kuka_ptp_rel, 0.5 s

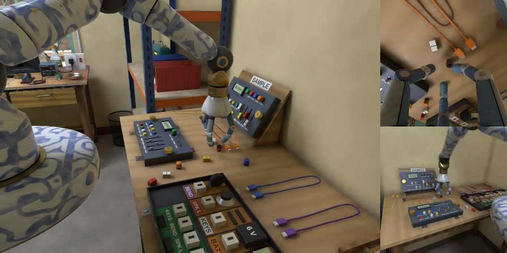R joints -46 63 -46 83 51 56 62, 576 168 48, 0 0 -100, 26 -97 0, 40, tips 0 -27 147, 25 14 146, -25 14 146. Torso joints 573. Base. Camera 270 -465 426, 30 85 -43, 95 -32 1

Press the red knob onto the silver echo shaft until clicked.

PTP_REL {A1 1.71, A2 3.77, A3 -0.96, A4 -4.37, A5 2.49, A6 1.36, A7 13.25}
GRIP(26.7)
SET_thumb({thumb_x 0.0, thumb_y 4.2, thumb_z -0.2})
SET_index({index_x -3.2, index_y -1.5, index_z -0.1})
SET_middle({middle_x 3.2, middle_y -1.5, middle_z -0.1})
